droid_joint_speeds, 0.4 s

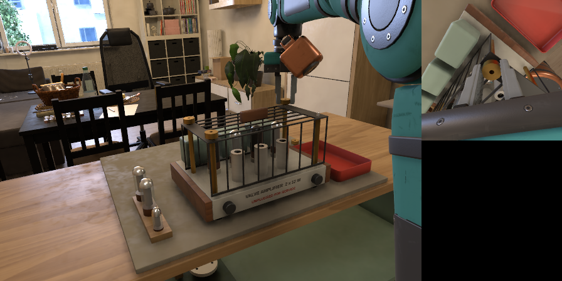R joints 48 11 81 0 88 -167, 540 -524 216, 0 0 -100, -87 -50 0, 25. Camera 146 176 399, 65 -67 -35, -73 -68 -6

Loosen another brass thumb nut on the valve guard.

[0.00, 0.00, 0.00, 0.01, 0.00, 0.50, 0.68]
